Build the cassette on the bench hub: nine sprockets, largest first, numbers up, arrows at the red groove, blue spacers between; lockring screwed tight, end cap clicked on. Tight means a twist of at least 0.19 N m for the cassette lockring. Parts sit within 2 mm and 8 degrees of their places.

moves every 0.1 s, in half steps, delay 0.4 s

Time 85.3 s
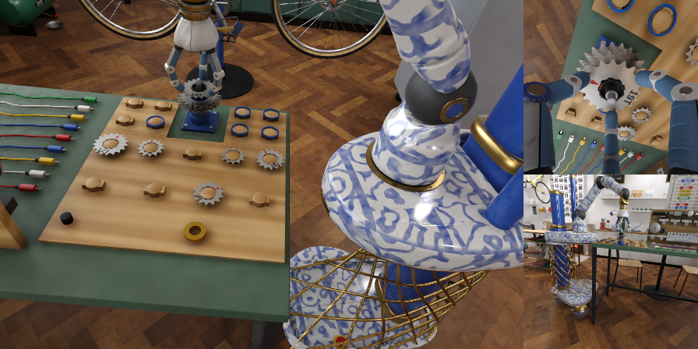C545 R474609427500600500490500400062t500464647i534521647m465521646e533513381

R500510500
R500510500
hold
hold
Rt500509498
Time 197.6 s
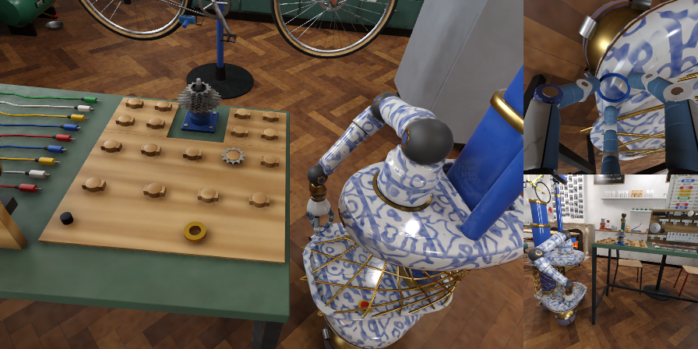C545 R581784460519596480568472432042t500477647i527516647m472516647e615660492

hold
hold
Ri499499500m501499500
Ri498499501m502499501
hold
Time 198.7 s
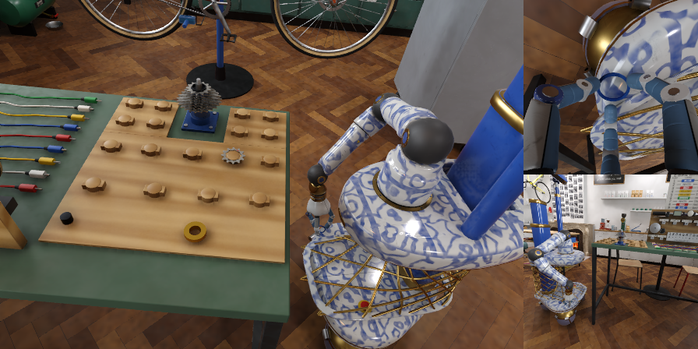C545 R581783460519596480568473432039t500477647i526515648m474515648e616660491

hold
Ri498499500m502499500
Ri498499500
Ri498499500
Ri498498500m502499500
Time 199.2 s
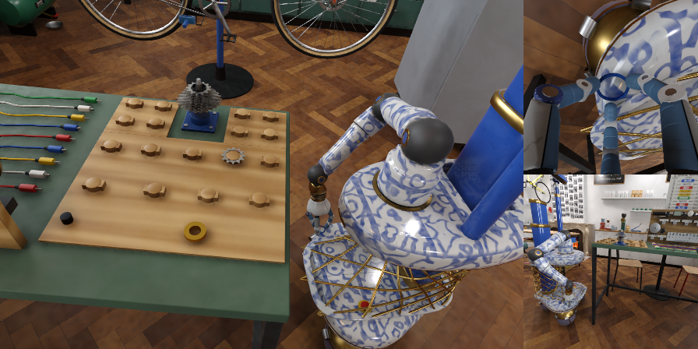C545 R581783460519596480568473432036t500477647i524514649m476514648e616660491

Ri498498500
Ri497498500m502499500
Rm502499500
Ri497498499m502499500
Ri496498499m502499500
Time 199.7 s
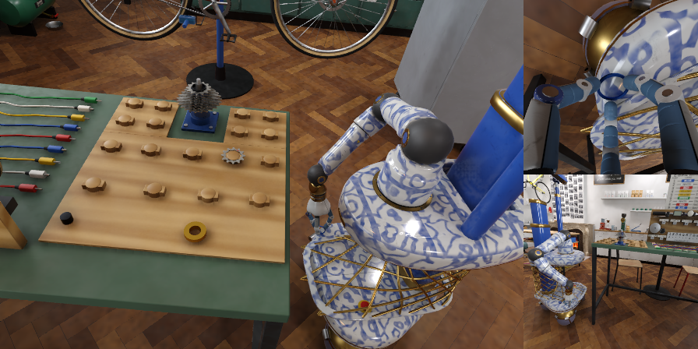C545 R581783460519596480568473432032t500477647i522512649m479512648e616660491

Rm503499500
R500498500i496499499
R500496500
R500492500
R500488498
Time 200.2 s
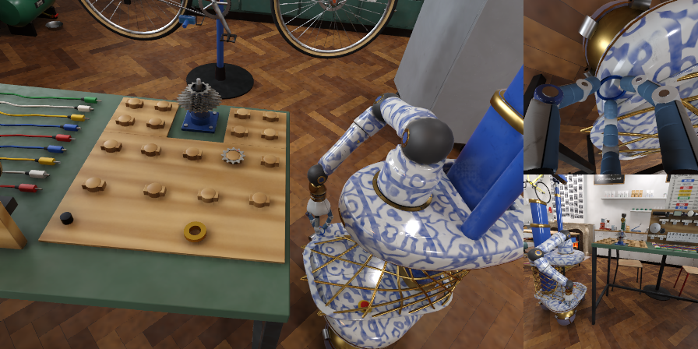C545 R581783460519596480568473432029t500477647i519510649m480511649e616660491

R500490498
R500494500
hold
hold
Ri502501500m498501500
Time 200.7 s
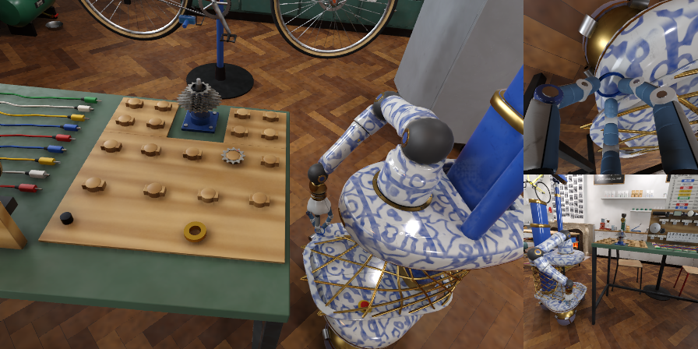C545 R581782459519596480568473432025t500477647i516510648m483510648e616659492

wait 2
Ri502501500m498501500
hold
Ri502501500m498501500
Rm498501500
Ri502501500
Rm498501500
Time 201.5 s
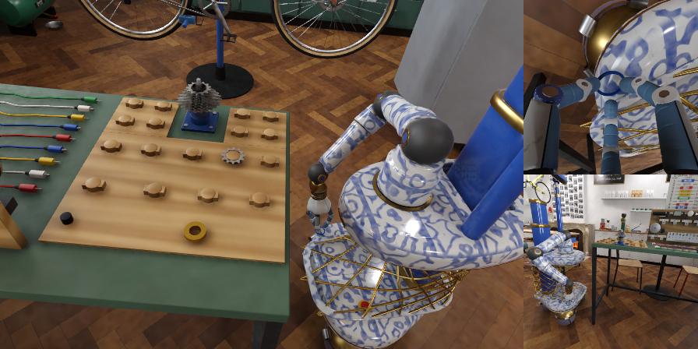C545 R581781460519596480568473432028t500477647i518511648m481512648e616658492

Ri502501500
Rm498501500
Ri502501500
Rm498501500
Ri502501500
Rm498501500
R502500498i502501499
Rm498501499
R500502498i502501499
Rm498501499
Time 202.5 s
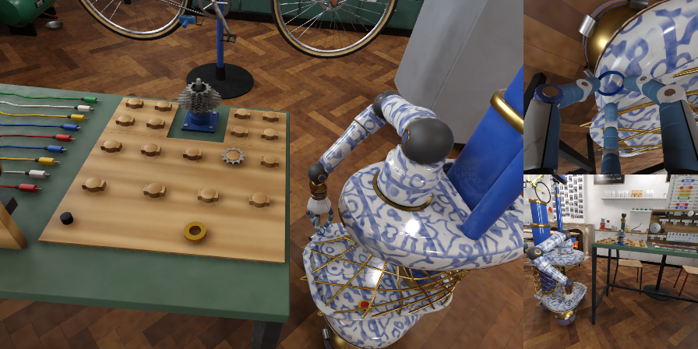C545 R581781460519596480568472432035t500477647i522514648m476514648e616658492

Ri502501499
R502500500i502501500m498501499
Ri503501500
R502500498i503501500m498501499
Ri503501500m497501500
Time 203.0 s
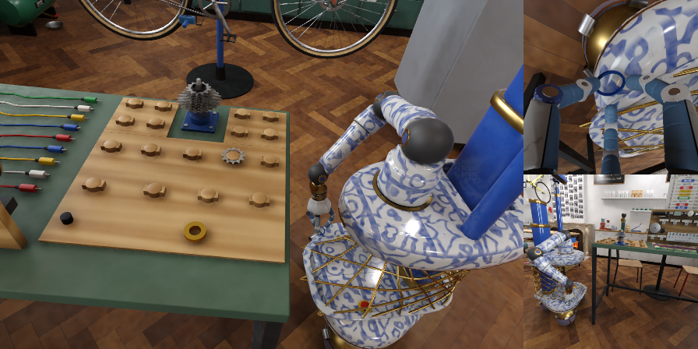C545 R581781459519596480568472432039t500477647i524515647m474516647e616658492

R500502498i503502500m497501500
Ri503502500m497502500
Ri503502500m497502500
Ri503502500
hold
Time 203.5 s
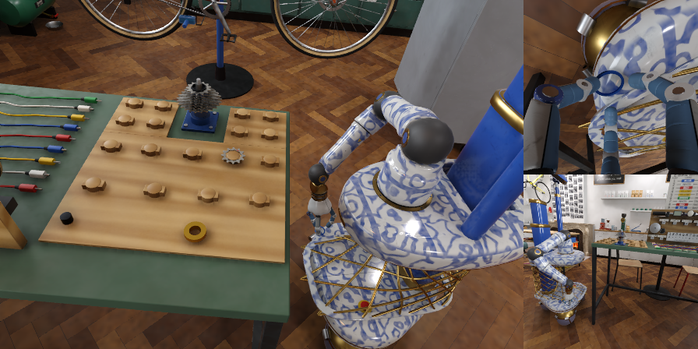C545 R581782459519596480568472432043t500477647i528516646m472517646e616658492

hold
R502500500
hold
hold
R500502500
hold
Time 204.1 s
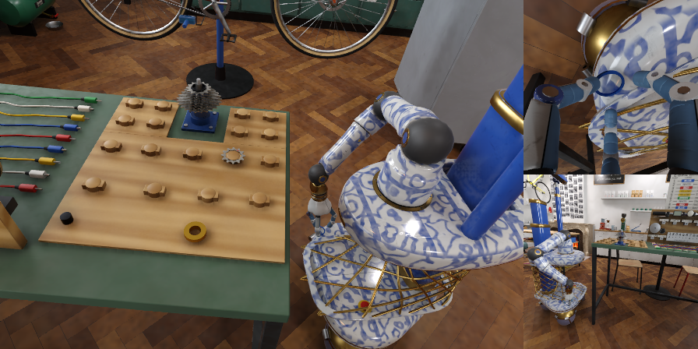C545 R581782459519596480568472432049t500477647i532519646m468519646e616659492

R500502500
R500502500
R500502500
R500502500
hold
hold
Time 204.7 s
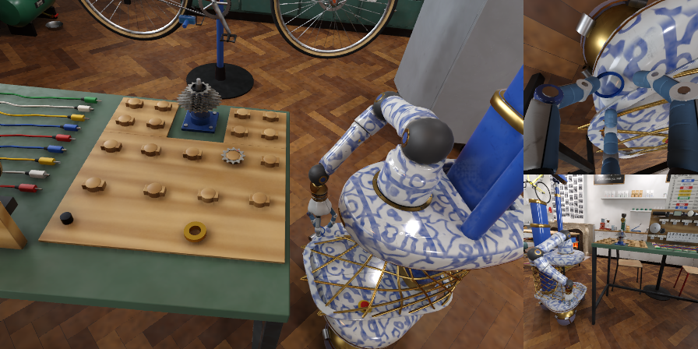C545 R581782459519596480568472432049t500477647i533519646m468519646e616659492

hold
Ri498498501m502498501
hold
Rm502499501
Ri497499501m503499501
Ri497499501
Rm502499501
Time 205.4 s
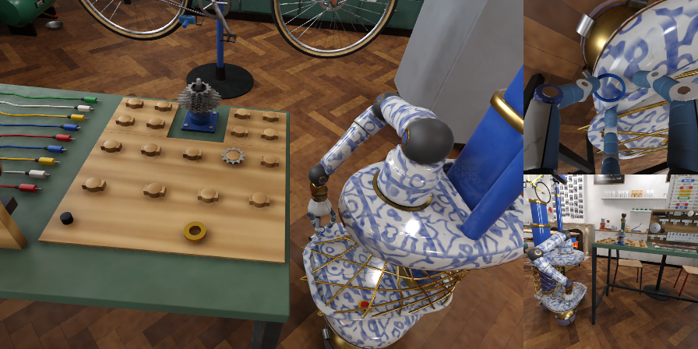C545 R582783459519596480568473432049t500477647i532519647m468519647e616659492

Ri497498501m503498501
Ri497498500m503498500
Ri496498500m504497500
Ri496498499m504497499
Ri496498499m504498499
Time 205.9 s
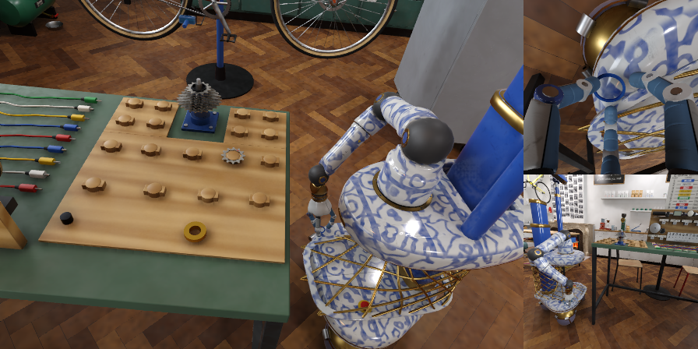C545 R582783459519596480568473432043t500477647i528517648m471517648e616659492

Ri496498499m504498499
Ri497498500m504498500
Ri497498500m504498500
Ri497498500m504498500
Ri496498499m505497499
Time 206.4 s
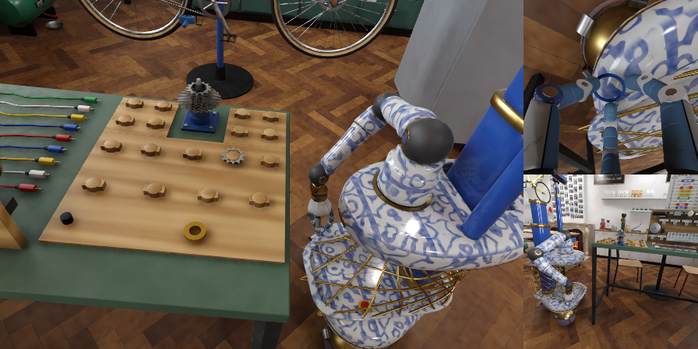C545 R582783459519596480568473432036t500477647i524514648m476513648e616659492

Ri496497499m505497498
Ri496497499m506496497
Ri496498499
Ri496498499
Ri495498499m506498498
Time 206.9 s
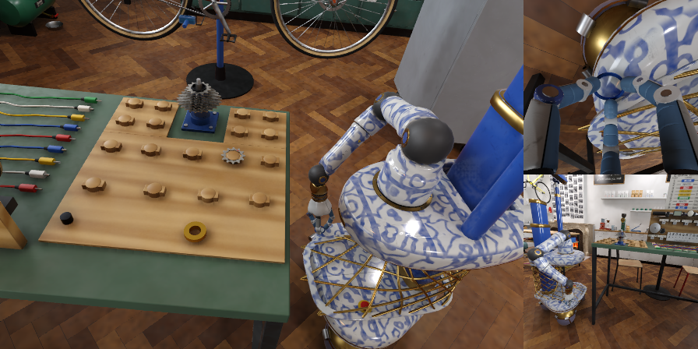C545 R581783459519596480568473432027t500477647i518511647m482510648e616659492

Rt500501500
Rt500502500i494497498m507499498
R500502500
hold
Rt500505500i497498498m503498499
